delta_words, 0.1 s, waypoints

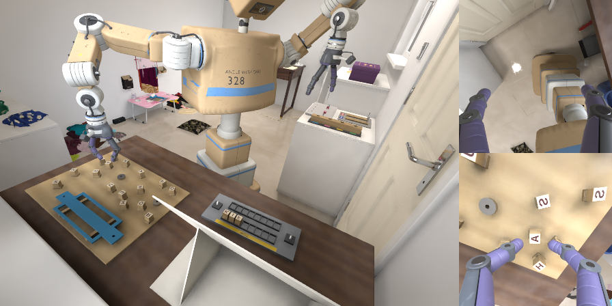R -425 493 673, 0 100 0, -99 0 14, 35, tips 0 -26 146, 0 26 147. L 383 202 835, 0 100 0, -84 0 -54, 126, tips 0 75 146, 0 -74 147. Base. Camera 1292, 5 54 84, 100 -10 0

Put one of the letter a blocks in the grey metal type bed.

R right 1 near 1 open 1i500501500 L right 0 tipaway 0 B500500500
